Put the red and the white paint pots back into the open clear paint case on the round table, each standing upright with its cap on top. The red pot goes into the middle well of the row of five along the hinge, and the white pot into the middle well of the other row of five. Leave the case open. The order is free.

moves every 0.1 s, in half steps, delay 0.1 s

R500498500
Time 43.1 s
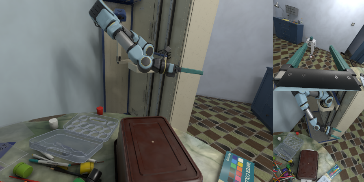C523 R575539414600508495497483402080e453481458

R498500499500502500500
R490510488504508504500
R474526471511516510500e504482511
R451544454516528517500e506470519
R425562439522540524500e506462528
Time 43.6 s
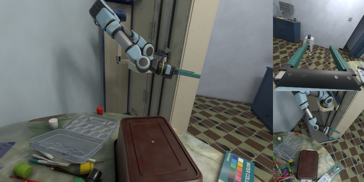C523 R571543409598513487488488401080e453480459

R393576432528550529500e509456536
R361586434533558532500e513450542
R329592444537566534500e515444546
R301590464539570535500e521442548
R281582492540572536500
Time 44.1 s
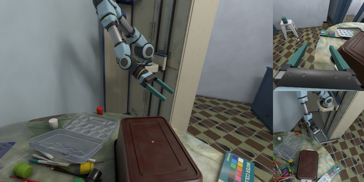C523 R534566392571548450440505420080e456467469

R275568522542574532500
R281550550539574528500e532444552
R298532570538570523500e534450548
R327518584534562517500e538456541
R361508583527554513500e535462533
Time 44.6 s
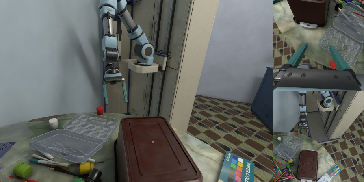C523 R481580401521579443404505472080e462453483

R397500572520542510500
R430496555515530505500
R464496531508518502500
R488498512504508502500
hold
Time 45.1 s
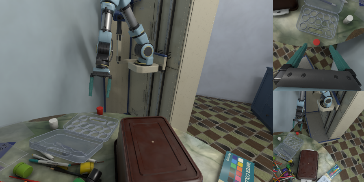C523 R456581418497589454400501508080e467447491

hold
hold
hold
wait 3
R507514499500500500478
R514532494
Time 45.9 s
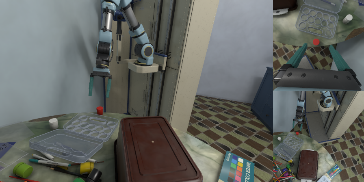C523 R456581418496589454400500509080e468446490

R514550485
R509560478e506536420
R503552475e499538435
R499538479e499530453
R500528487e499524466
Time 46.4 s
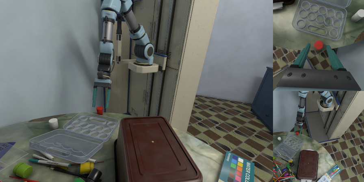C523 R458594413496589454400500509058e471453472

R500520491
R500510496
hold
hold
hold
R500498500500500500469
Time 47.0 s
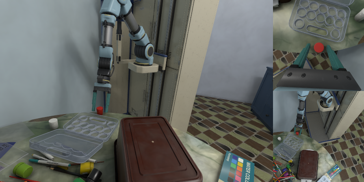C523 R458599411496589454400500509058e471457467

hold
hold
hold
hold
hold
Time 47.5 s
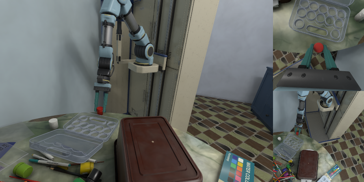C523 R458599411496589454400500509033e471457467

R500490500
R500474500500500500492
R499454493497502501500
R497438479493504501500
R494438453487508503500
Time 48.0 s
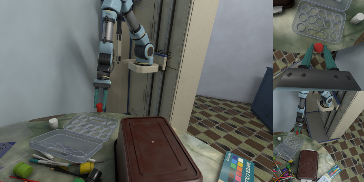C523 R458592410495588453400500510033e472454471

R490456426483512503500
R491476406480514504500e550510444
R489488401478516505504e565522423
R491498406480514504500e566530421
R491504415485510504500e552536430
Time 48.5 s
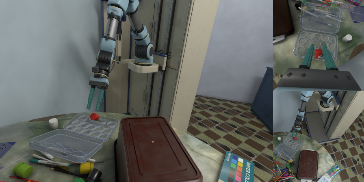C523 R455583389488580441402500521031e482453464

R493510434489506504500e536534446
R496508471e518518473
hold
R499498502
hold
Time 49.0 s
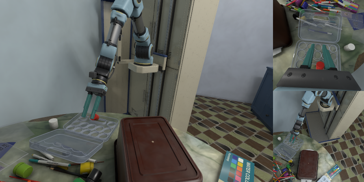C523 R454585376483575436403500526027e490460453

R501498503501500498531
R502498505511500496500
R500500509525500495500
R498500513531500491500
R497498514533502492500
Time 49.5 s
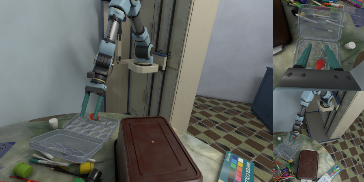C523 R454586377486583446403500526052e486459456

R496496512533502492500
R499496511532500489500
R500498513532500489500
R505500513532500489500
R502500514534500490500
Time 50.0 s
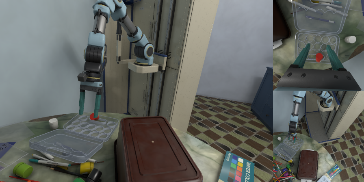C523 R453585380492595471404500527058e464464464

R502498514533500492500
R502498514533500492500
R502498514534500490500e479548474
R502498514534500490500e481554471
R499498515533502492500
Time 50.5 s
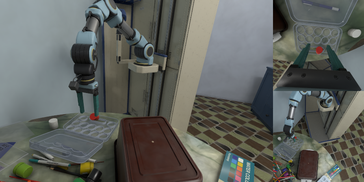C523 R454585384502600506404501527058e458475458

R502498514533500492500e496556462
R501498516533500492500e493562465
R499496515531500491500e500560464
R500496513529500492500
R502498510518500495500
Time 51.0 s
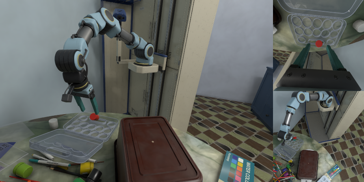C523 R454584387510594533404500527058e457491448

R501498507
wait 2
R500498500
hold
R499500502
R501510507
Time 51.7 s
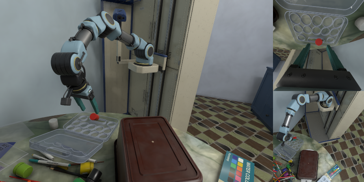C523 R454584388511591540404500527058e458495445

R504522515
R505534521
R506542523
R505538521
R505528516
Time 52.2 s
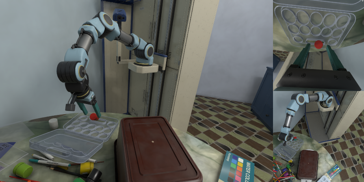C523 R455592392511591540404500527058e456495447

R504522511
R503516508
R502508505
hold
hold
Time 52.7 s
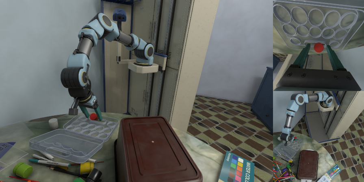C523 R455598395511591540404500527058e454497447

R502498501500500500469
hold
hold
R499498502
hold
hold
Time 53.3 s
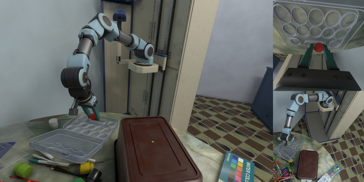C523 R456598395511591540404500527035e454497447

hold
R500486500
R500470500500500500490
R500456500
R501448498497498501500
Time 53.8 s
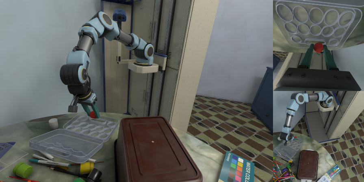C523 R455595395511591540404500527033e455495448

R500450487487498505500
R496464476475496505500
R496478467471494505500
R495486460468496506500
R494494457467496508500
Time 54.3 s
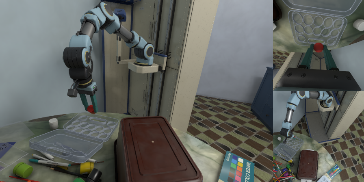C523 R455584389506597523403501524033e455484454

R494496459467496508500
R496498458468496506500
R494500457467494508500
R496508458468494506500
R495514460471496505500
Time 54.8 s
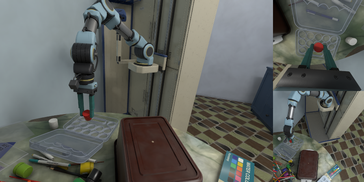C523 R453585377499600492402500519033e455478459

R497522470482498505500
R498528481
R500526491
R499520497
R500510500
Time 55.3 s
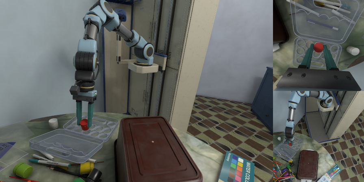C523 R452591370497598481402500517033e454481458

R502506501
hold
hold
hold
R502508505
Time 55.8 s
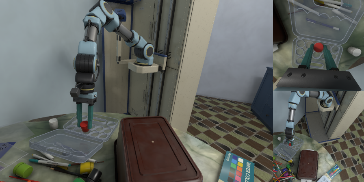C523 R452593370497598482402500518033e454482457

R503516508
R502516505
R499508502497500501500
R499504497493500501500
R498500495488500501500
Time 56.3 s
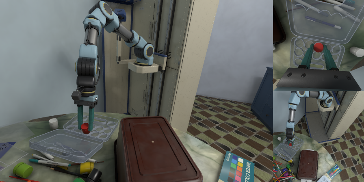C523 R453596371496598480402500518033e453483456

R498500499482500505500
R500500504478500505500
R504500506486500502500
R504502506496500500500
R501502503496500500500
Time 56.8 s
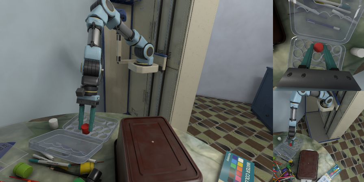C523 R453597371494594467402500518033e455478459

R501502503493500501500
R501504503489500504500
R502504505487500503500
R502504505493500501500
hold
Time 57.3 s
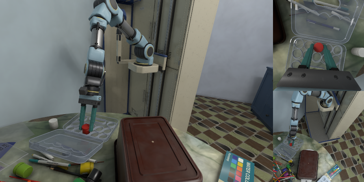C523 R453598372493591458402500518033e459474458

hold
hold
hold
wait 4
R501504503502500501525
hold
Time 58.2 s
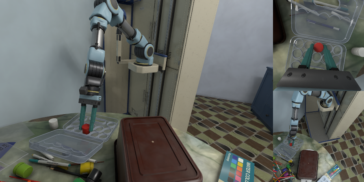C523 R453598372493590458402500518033e460473458

R500500500
hold
hold
hold
R500496500
R501482503
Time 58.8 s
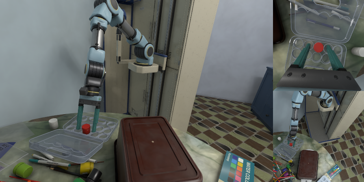C523 R453598372492591458402500518058e460474458

R500464504
R494446508500504500500
R483436512497510501500
R468440515495518502500
R454454522495528502500
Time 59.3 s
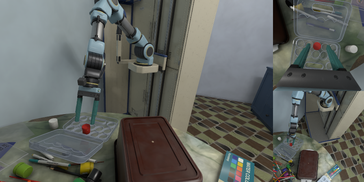C523 R451588373490590458402500521058e460468464

R440472526494532504500
R433486527494534504500
R428494529494534504500
R428498529494534504500
R430502528494532504500e541496471
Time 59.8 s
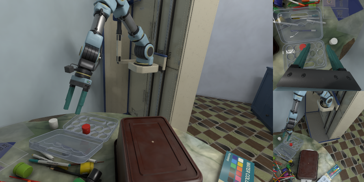C523 R434581380476587458413499549058e468460465

R438506525494528504500
R455510518496518503500
R477512511499508502500
R488510505
R496506503
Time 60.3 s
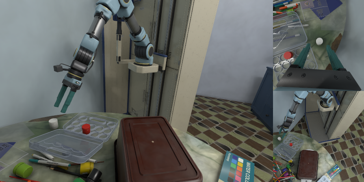C523 R421583386466585460425501566058e475461459

hold
hold
R496512496
R487526489
R484538483
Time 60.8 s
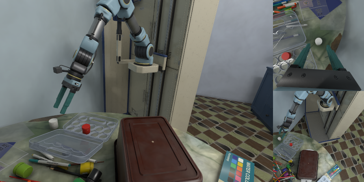C523 R419585386465585460425500566058e475462457

R480544481
R482540482
R487530487
R491520491
R495514493
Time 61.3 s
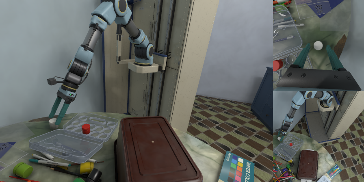C523 R415595381465585460425500566058e471472450

R497508496
hold
R499498502500502500500
R499498502
hold
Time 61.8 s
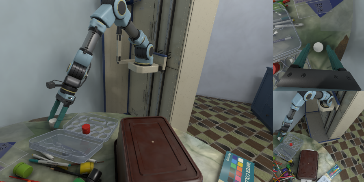C523 R414598380465585460425500567058e471474449

hold
hold
R500498500500500500469
hold
hold
hold
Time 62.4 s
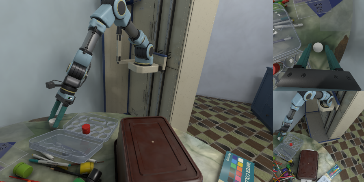C523 R413598380465585461426500567043e471475449

hold
hold
R502486501
R502468501500500500492
R511450501497494501500
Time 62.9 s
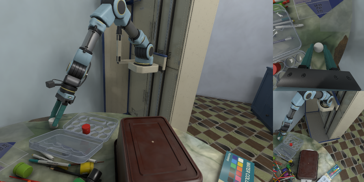C523 R414597380465585461426500567033e471474450

R528438503494486504500
R548442502491478505500
R565464503490470506500
R576482504488466505500
R581488504486466506500
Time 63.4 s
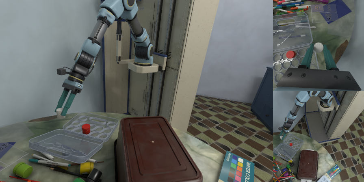C523 R426584380471580448414501551032e481463453

R580494506486468506500
R581496504486468506500
R580502506488470505500
R577514507490472506500
R564526507492480503500
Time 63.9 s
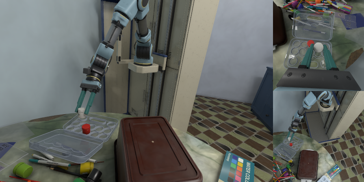C523 R448584381484571432403501523032e498462448

R538536505
R519534503
R508528502500500500500
R502518501
R502508501
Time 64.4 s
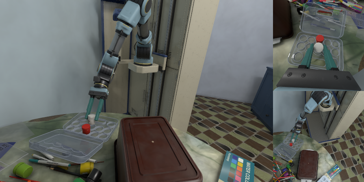C523 R455592382488570429401500517032e502468442

R502502501
hold
hold
hold
R497504496
R495508493
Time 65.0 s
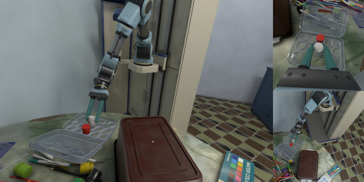C523 R456593382488569429401500517032e502469441

R497508496
R500506500
R501504503504500500500
R500502504512500499500
R501502503520500496500
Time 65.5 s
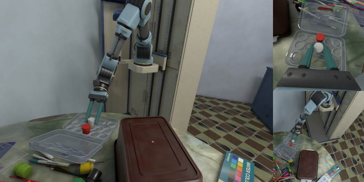C523 R455596381488571430401500517032e501471440

R499502497524500496500
R497502496
R499502497504500500500
R500504500503500499500
R500504500507500499500
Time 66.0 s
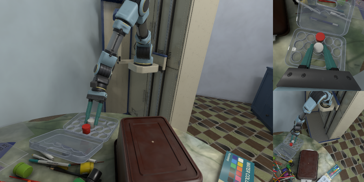C523 R455597381490580441401500517032e499468443

R501504498513500497500
R502502496513500497500
R498502499507500499500
hold
hold
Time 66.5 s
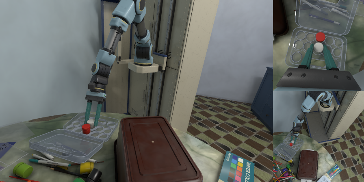C523 R455598380491585448401500517032e494467445

hold
hold
hold
hold
hold
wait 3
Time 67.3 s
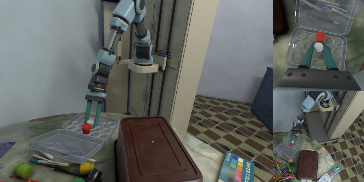C523 R455598380491585448401500517032e494467445

hold
hold
R500500500500500500539
hold
hold
hold
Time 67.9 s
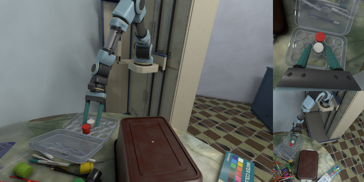C523 R455598380491585448401500517052e494467445

hold
hold
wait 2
R501492503
R500480504
R499464506
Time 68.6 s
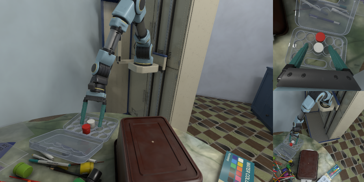C523 R455597380491585448401500517071e494466445

R502450510
R502438514
R502426519
R504422524
R504434524
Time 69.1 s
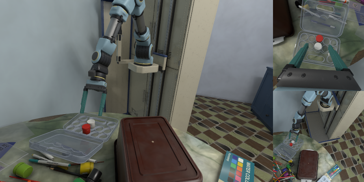C523 R455583383491585448401500517071e492455457

R504448520
R504464515
R502478510
R500490504
hold
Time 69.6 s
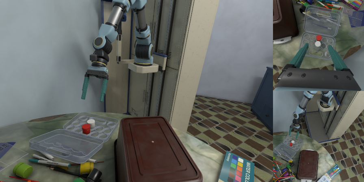C523 R456570388491585448401500517071e495447467

hold
hold
hold
hold
hold
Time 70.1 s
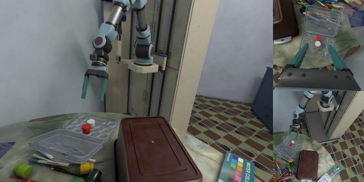C523 R456570388491585448401500517071e495447467

hold
hold
hold
hold
hold
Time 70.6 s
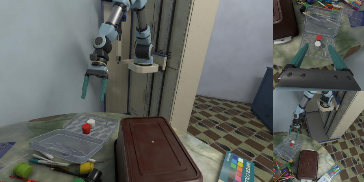C523 R456570388491585448401500517071e495447467

done
